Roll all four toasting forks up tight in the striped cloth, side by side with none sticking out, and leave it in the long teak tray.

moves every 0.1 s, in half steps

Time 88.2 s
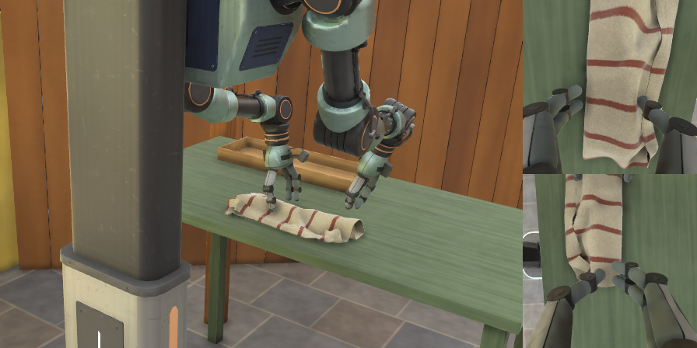C520 R564644616472594518555500584014t500483645i512514647m488514646e543576536 L524656640515598490445500416083t500551646i512450647m488450647e465575588

R497502497498500494500t500477500i500527500m500527500 L496496500503500503500
R497502497496500495500t500476500i500525500m500525500
R495502498496500495500t500484500 L495498498501500502500
R495502498496500495500 L496498500501500502500
R497504497498500494500 L496498500501500504500
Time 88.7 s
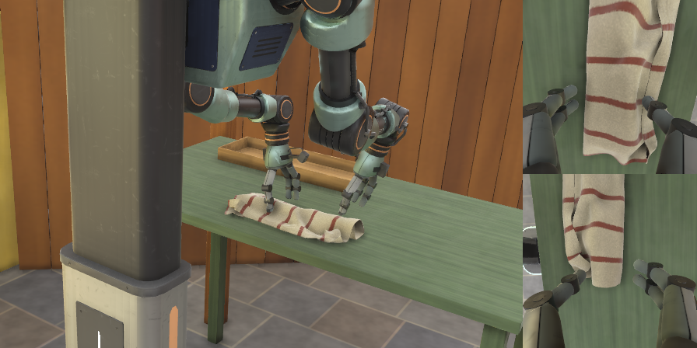C520 R564645615476596515555500584067t500457646i512541647m488541647e541576536 L523655641513599491445500416091t500555646i512446647m488446647e465575587

R497504499497500493500
R497504497495500493500 L499496498503500501500
R495502498496500495500 L497496499503498501500
R495502498496500495500
R495502498498500494500 L497498499501500502500
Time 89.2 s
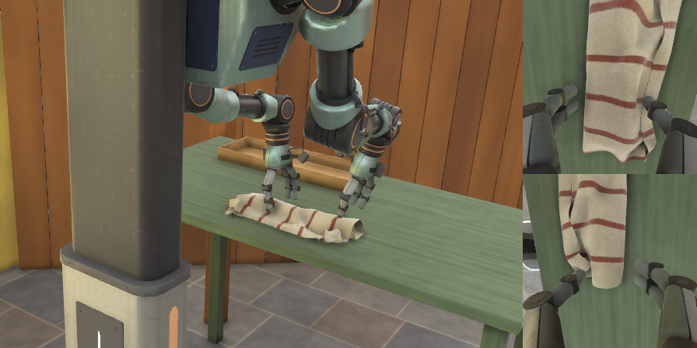C520 R563647615482598511555500584069t500456646i512543647m488542646e539575538 L523655641511599493446500416092t500555646i512446647m488446647e466576587

R497502497498500494500 L497498499
R497504497496500495500
R497502497496500495500
hold
R497508497499500498500
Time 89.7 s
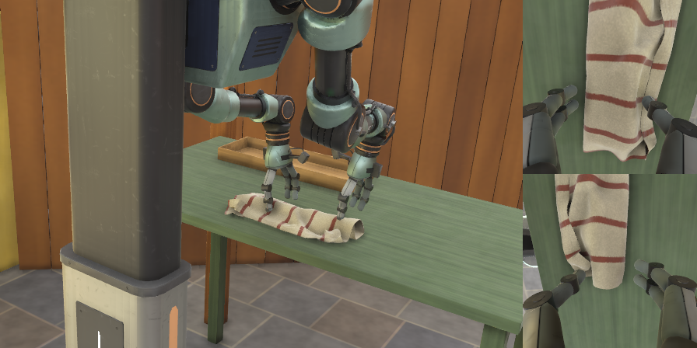C520 R563648615486599509555500584069t500456646i512543647m488542646e538575538 L522655641510599493446500416092t500555646i512446647m488446647e466575587

R497518497499500496500
R497526497
R499530498
R501530497
R499528498
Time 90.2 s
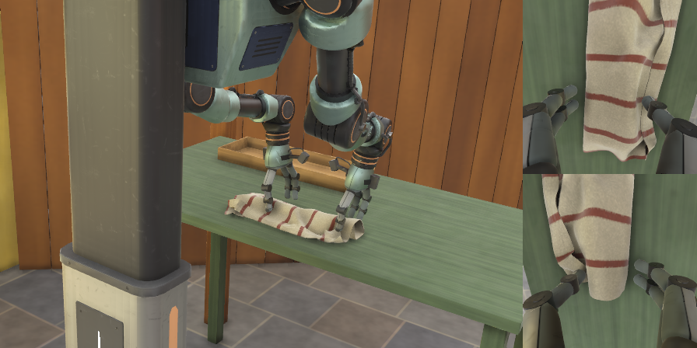C520 R563655615487599508555500584069t500456646i512543647m488542646e539574540 L522655641511599493446500416092t500555646i512446647m488446647e466575587

R499524498
R499518496
R499508498
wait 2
R499498496
hold
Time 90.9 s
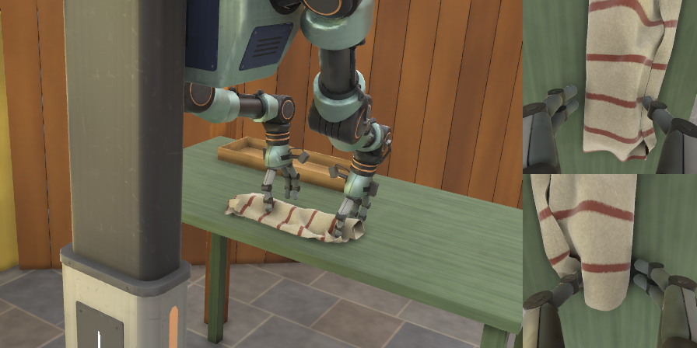C520 R563660615487599508555500584069t500456646i512543647m488542646e541572542 L522655641511599493446500416092t500555646i512446647m488446647e466575587

hold
Rt500515500i500486500m500487500
Rt500513502i500492502m500492502
Rt500518499i500484498m500484498
Rt500518498i500484497m500484497
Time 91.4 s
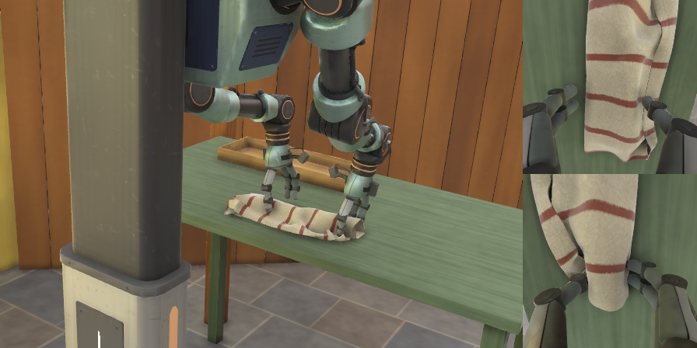C520 R563660615487599508555500584044t500470647i512531647m488530647e541572541 L522655641511599493446500416092t500555646i512446647m488446647e466575587

Rt500519497i500484497m500484497
Rt500518497i500486497m500486497
Rt500518496i500485497m500488498
Rt500518495i500484495m500488497 L497498499501500502500
Rt500518495i500487496m500488497
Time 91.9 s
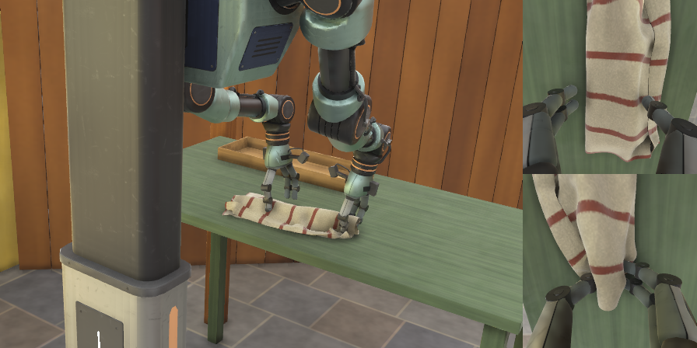C520 R563660615487599509555500584018t500485645i512523645m488515644e541572541 L522655641510599493446500416092t500555646i512446647m488446647e466575587

Rt500517495m500488497
Rt500518493m500488497
Rt500520491m500488496 L499498498
Rt500522489m500487496
Rt500522487m500487495
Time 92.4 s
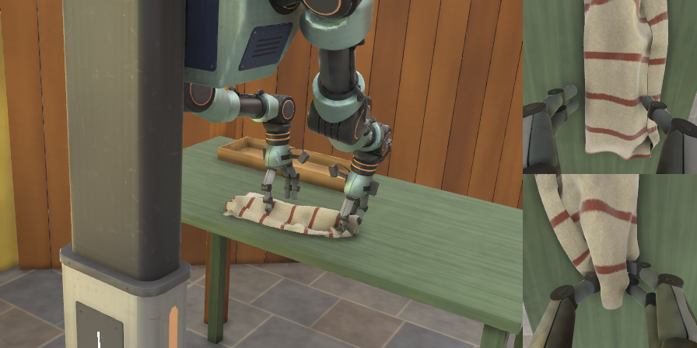C520 R563659615487599509555499584010t500490644i512525645m488511644e541572541 L522655641510599493446500416092t500555646i512446647m488446647e466575587

Rt500523486
Rt500522485m500487495
Rt500520487
Rt500519489
Rt500517491
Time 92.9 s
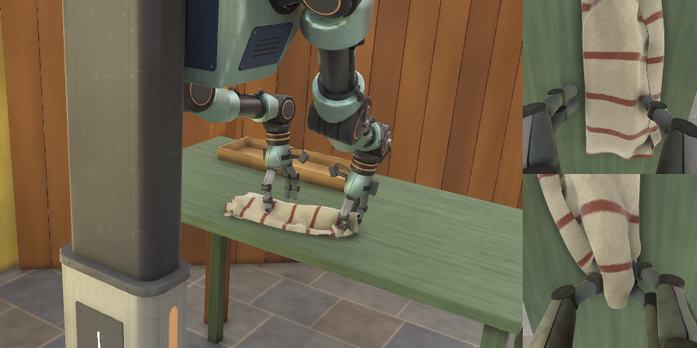C520 R563659615488599509555499584006t500495642i512526645m488509644e541572541 L522655641510599493446500416092t500555646i512446647m488446647e466575587

Rt500515493
R497492497t500514495
R497478497501500504500t500514496
R497468499502500506500t500512495
R497462499502500506500t500508496
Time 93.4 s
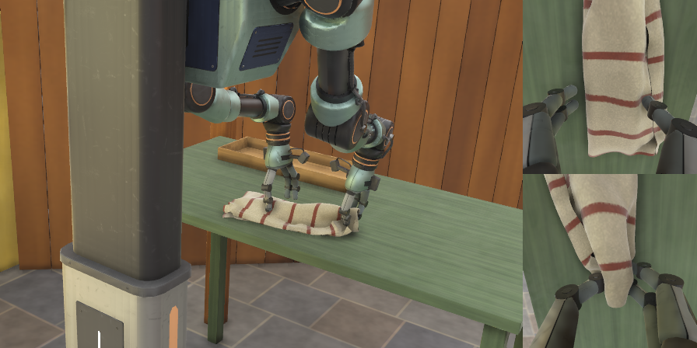C520 R562656615486598510555500584004t500496644i512525646m488509644e540574539 L522655641510599493446499416092t500555646i512446647m488446647e466575587

R497460499504500505500t500506496i500486496
R497460499504500505500t500506496
R497462499504498505500t500506496i500487496 Lt500499500
R498466501504498505500i500487495
R499476498501500504500 Lt500498500
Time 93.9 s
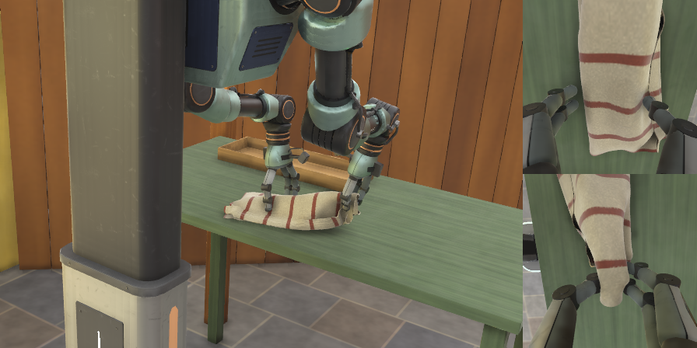C520 R562646615481597513555500584003t500493643i512521645m488507644e538576537 L522655641510599493446499416093t500556645i512446647m488446647e466575587

Ri500487495
R499496498i500487495
Ri500486495
Lt500498501
L499502498
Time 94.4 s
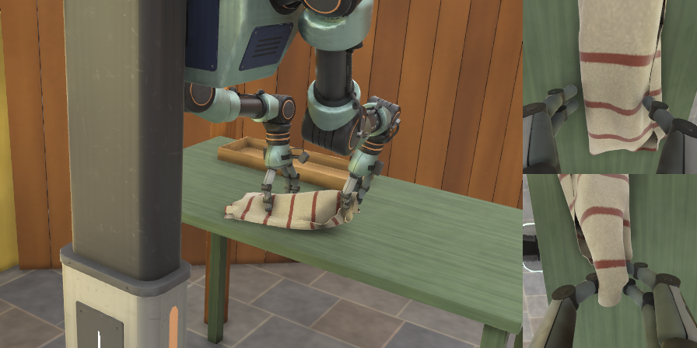C520 R562646615481597513555500583003t500493643i512520645m488506644e538576537 L522655641510599493446499416092t500556645i512446647m488446647e466575587

L499510496
Ri500486494 L498518494t500497500
L498520494
Ri500485494 L497516497
hold
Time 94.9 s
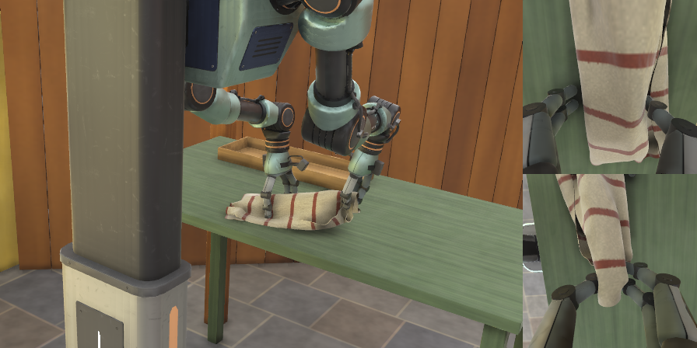C520 R562646615481597513555500583003t500493643i512520644m488506644e538576537 L522660640510599493446499416090t500554646i512446647m488446647e466575588

L499500498
hold
hold
Lt500492500i500509500m500509500
Lt500486501i500511501m500511501
Lt500486500i500511500m500511500
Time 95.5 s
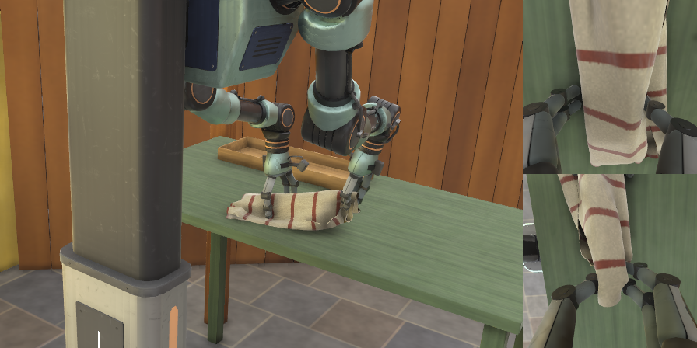C520 R562645615481597513555500583003t500493643i512520644m488506644e538576537 L522660640510599493446499416079t500548646i512453647m488453647e466574588

Lt500487500i500510500m500510500
Lt500488500i500509500m500510500
Lt500489500i500508500m500508500
Lt500490501i500507501m500507501
Lt500489500i500507501m500507501
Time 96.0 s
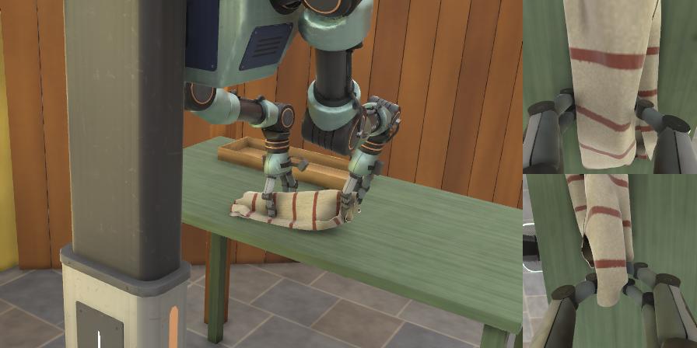C520 R562645615481597513555500583004t500492644i512520644m488506643e538576537 L522660640510599493445500416057t500536647i512463647m488462647e466575588

Lt500488499i500508500
Lt500487499i500509500
Lt500485498
Lt500484497i500510500
Li500510499
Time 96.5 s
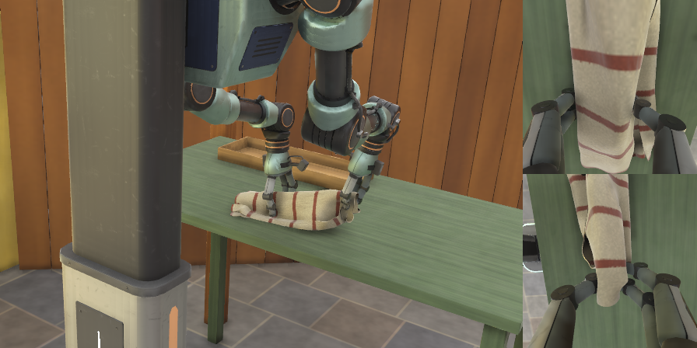C520 R562645615481597513555500583004t500492644i512520644m488506643e538576537 L522660640510599494446500416053t500533647i512463649m488462648e466575588

Li500511499
hold
Lm500506500
Lt500488497
Lt500489497i500511499
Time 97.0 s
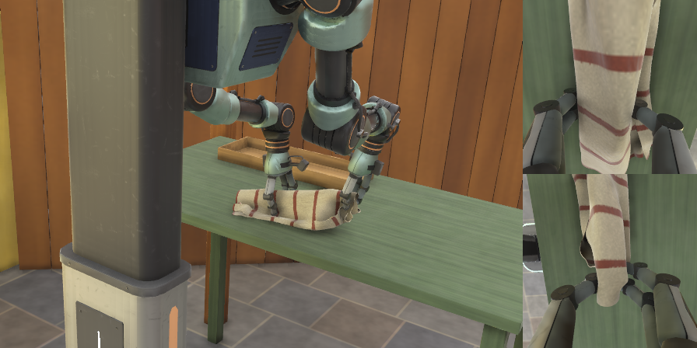C520 R562646615481597512555500583004t500492644i512520644m488505643e538576537 L522660640510599494446500416044t500526646i512467649m488464648e466575588

Li500510499
Li500510499
Li500510499
hold
Li500510499
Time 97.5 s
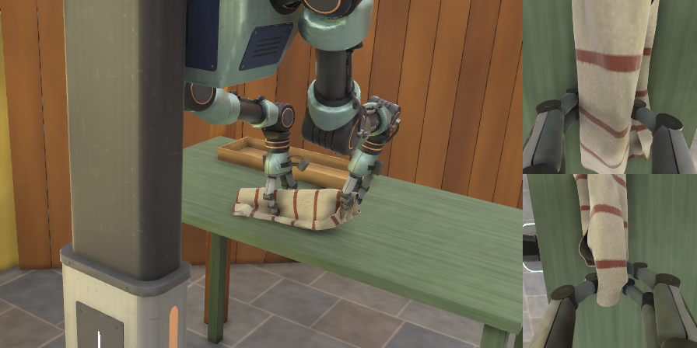C520 R562645615481597512555500583004t500492644i512520644m488505643e538576537 L522660640510599494446500416040t500525645i512469649m488465648e466575588

hold
R497492499503498501500 Li500510498
R496482500503498503500i500485494 Li500510498
R496476500502500506500 Li500510498
R496476500502500506500
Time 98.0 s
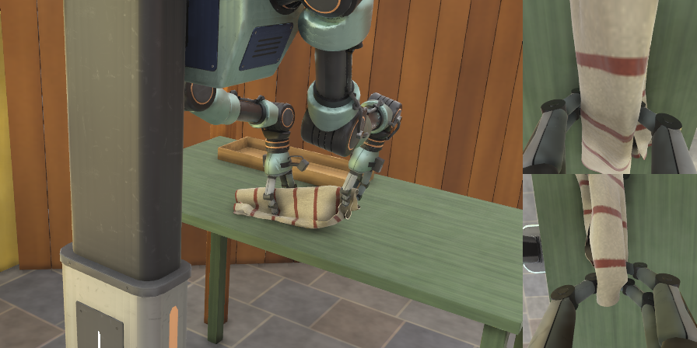C520 R561643616479597514555500584004t500492644i512520644m488505643e538576537 L522660640510599494446500416034t500523645i512477648m488466648e466575588

R496476500504498505500
R496476500504498505500 Li500505499
R496482500
hold
hold
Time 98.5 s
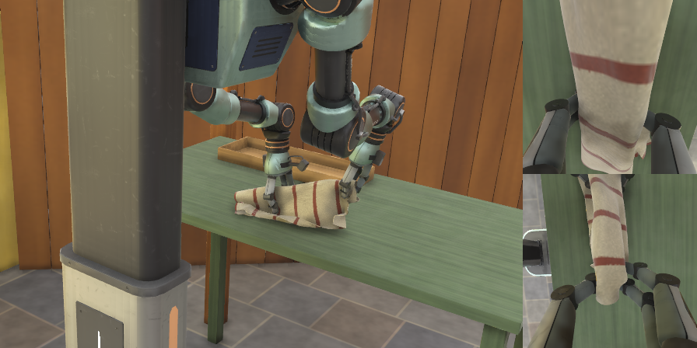C520 R561639616476596516555500584004t500492644i512520644m488505643e538577536 L522660640510599494446500416030t500521644i512482647m488466648e466575588

hold
hold
hold
hold
hold
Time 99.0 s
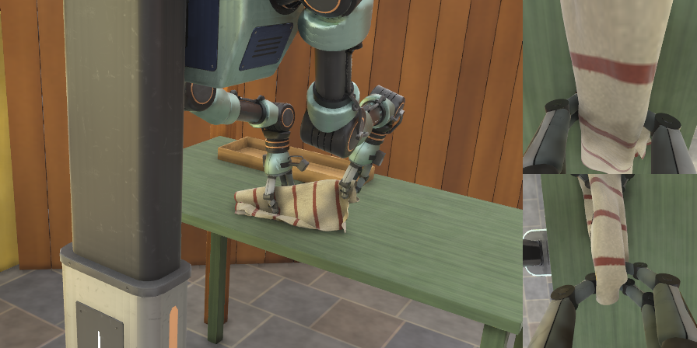C520 R560639616476596516555500584004t500492644i512520644m488505643e538577536 L522660640510599493445500416030t500521644i512482647m488466648e466575588

hold
hold
hold
hold
hold
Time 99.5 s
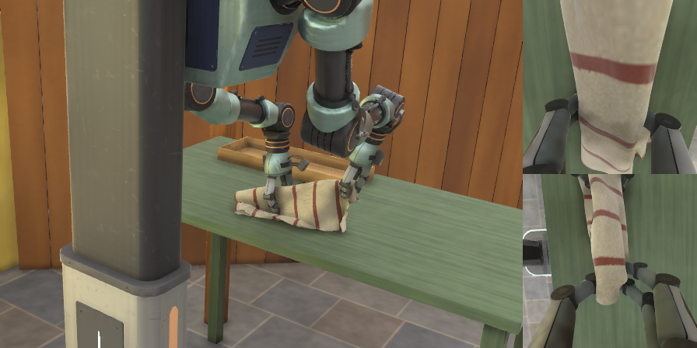C520 R560639616476596516555500584004t500492644i512520644m488505643e538577536 L522660640510599493445500416030t500521644i512482647m488466648e466575588

hold
hold
hold
hold
hold
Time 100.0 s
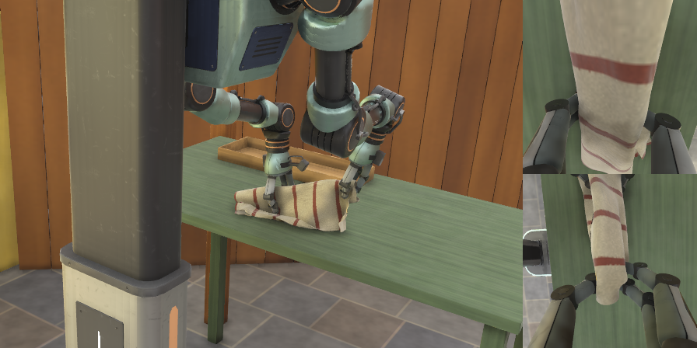C520 R561639616476596516555500584004t500492644i512520644m488505643e538577536 L522660640510599493445500416030t500521644i512482647m488466648e466575588

hold
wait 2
R502490495501500504500 L497482499499500498500
R503486492 L497466499
R505484490503500503500 L500454500499500498500
R505484490503498503500 L500452500499500496500
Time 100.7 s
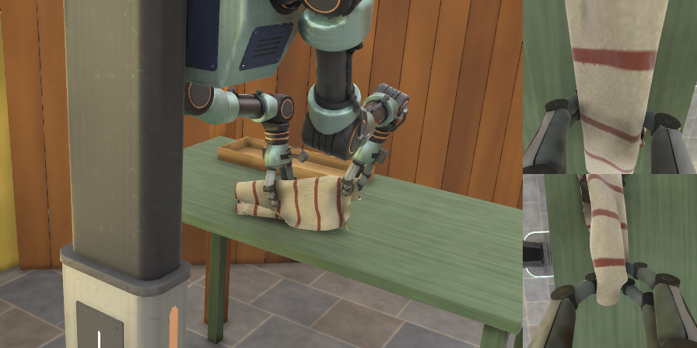C520 R561637615475595517555500583003t500492644i512519644m488505643e538577535 L522655640511599493446500416029t500521644i512482647m488468648e465576585

R506486493501498504500 L502454499
R506486498 L503454503499500498500
R509486501 L507452508499500498500
R513484506500500500500 L511452513
R518482512499500498500 L517456517497500499500
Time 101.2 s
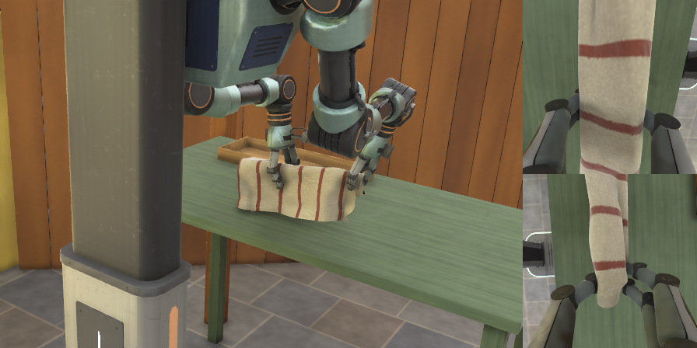C520 R564633616473595518555500584003t500492644i512519644m488505643e541577535 L524642642513599492446500416029t500521644i512482647m488468648e466576585

R522478517 L521458520497502499500
R526472524499500496500 L525462527
R528470528497500497500 L528466528
R526472529497500497500i500485494 L528470528
R524476523499500496500 L524476523501500497500
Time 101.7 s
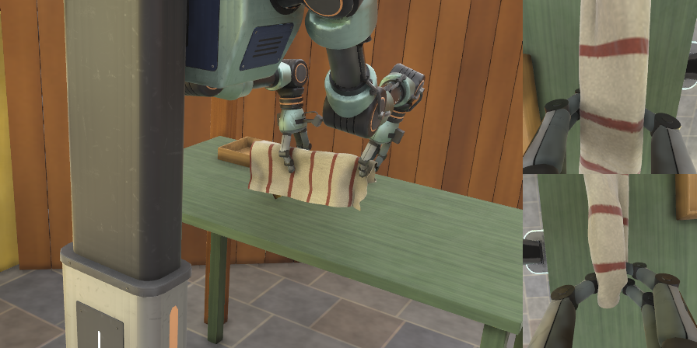C520 R571627623475596516555500583003t500492644i512518644m488505643e548569543 L531635649513599491445499417029t500521644i512482647m488468648e471568594

R513486510499500496500 L513484512t500496499
Lt500493498
Lt500491497
Lt500490496
hold
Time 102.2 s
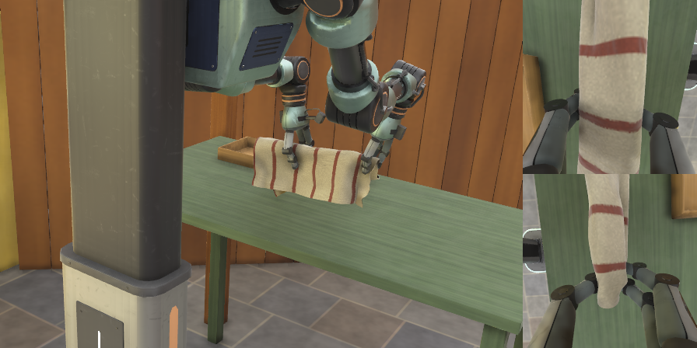C520 R573625624477596515555500583003t500492644i512518644m488505643e549567545 L533633651514599491445500417025t500517643i512480647m488468648e472566596

hold
hold
hold
B502501500
B503502500
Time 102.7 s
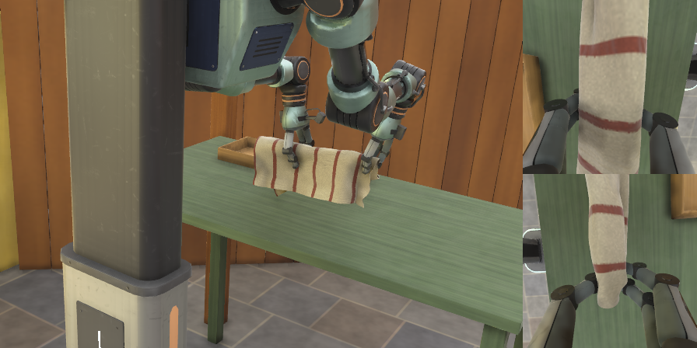C520 R573625625477596515555500583003t500492644i512518644m488505643e549567545 L533633651514599491445500417025t500516643i512480647m488468648e472566596

B505503500
B505503500
B506504500
B507504501
B508505501
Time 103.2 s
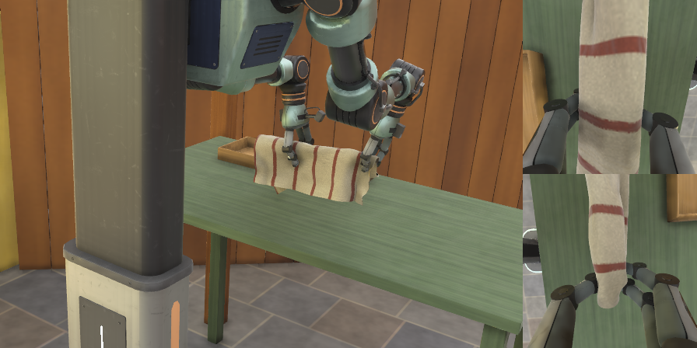C520 R573625629477596515555500583003t500492644i512518644m488505643e549567549 L533633655514599491445500416025t500516643i512480647m488468648e472566600

B509505500
B509505500
B509505501
B509505501
B509505500
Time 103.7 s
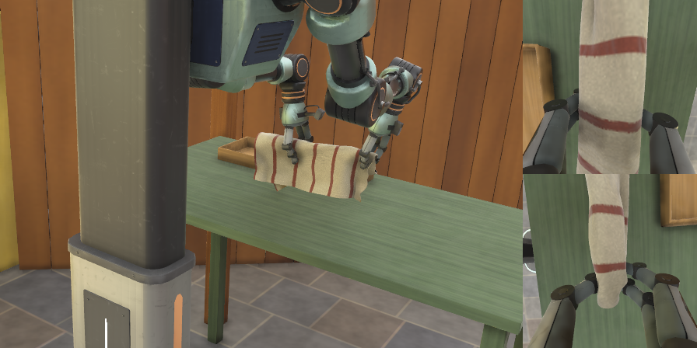C520 R573625635477596515555500584003t500492644i512518644m488505643e549567554 L533633661514599491445500416025t500516643i512480647m488468648e473566605

B509505500
B508505500
B507505500
B507504500
B506503501
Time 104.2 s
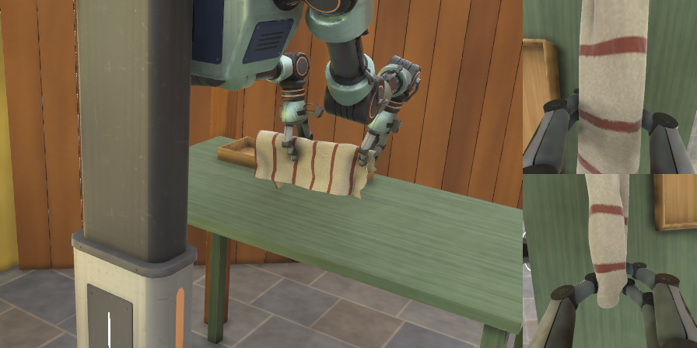C520 R573625639477596515555500584003t500492644i512518644m488505643e549567559 L533633666514599491445500416025t500516643i512480647m488468648e473566610

B505503501
B503502500
B502501500
hold
B501501500
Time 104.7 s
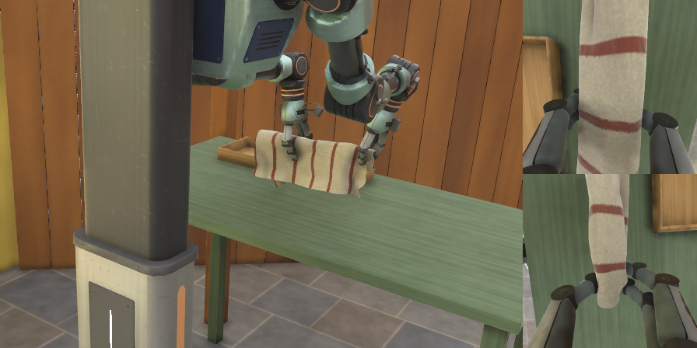C520 R573625641477596515555500584003t500492644i512518644m488505643e549567561 L533633668514599491445500416025t500516643i512480647m488468648e473566612

B501501500
B503502500
B504502500
B505503500
B506503500
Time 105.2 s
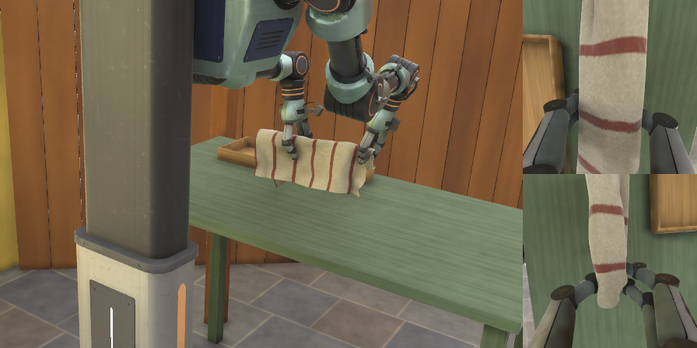C520 R573625643477596515555500584003t500492644i512518644m488505643e550567563 L533633670514599491445500416024t500516643i512480647m488468648e473566614

B507504500
B508505501
B508505501
B509505500
B509505500
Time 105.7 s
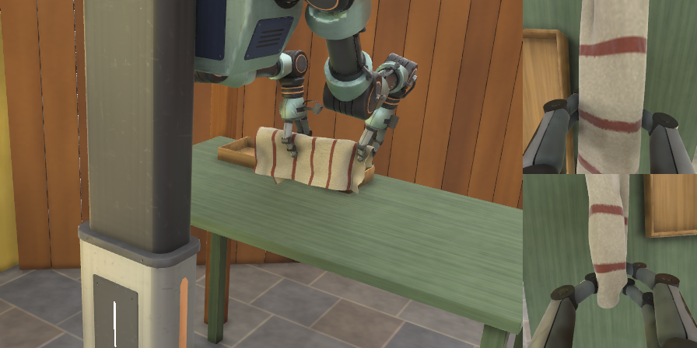C520 R573625648477596515555500584003t500492644i512518644m488505643e550567568 L533633674514599491445500416024t500516643i512480647m488468648e473566619

B509505500
B508505501
B508505501
B509505500
B508505500
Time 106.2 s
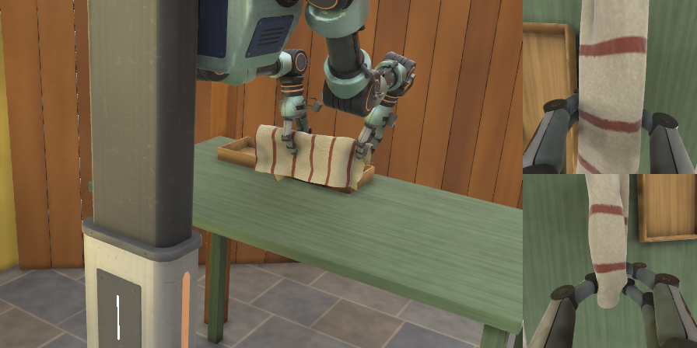C520 R573625653477596515555500584003t500492644i512518644m488505643e550567573 L533633680514599491446500416024t500516643i512480647m488468648e473566624

B507504500
B506504500
B505503500
B504503501
B503501501
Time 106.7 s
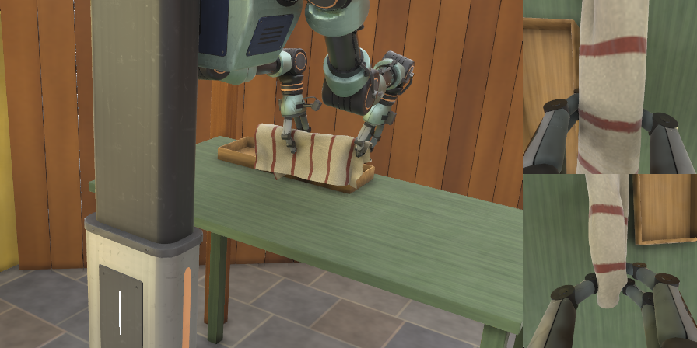C520 R573625658477596515554500584003t500492644i512518644m488505643e550567577 L533633684514599491446500416024t500516643i512480647m488468648e473566628

hold
B501500500
B501501500
B502502500
B503502500
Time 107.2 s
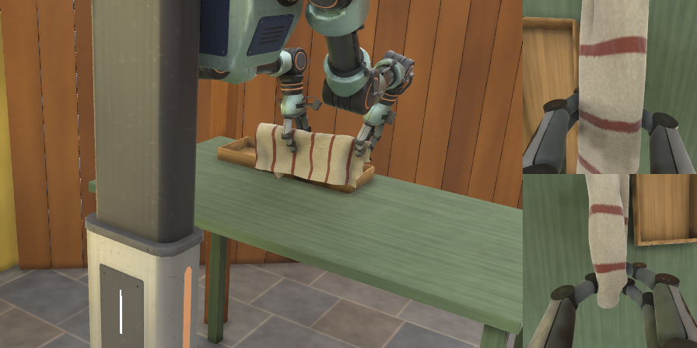C520 R573625658477596515554500584003t500492644i512518644m488505643e550567578 L533633685514599491446500416024t500516643i512480647m488468648e473566629

B505503500
B506503500
B507504500
B507504500
B508505500
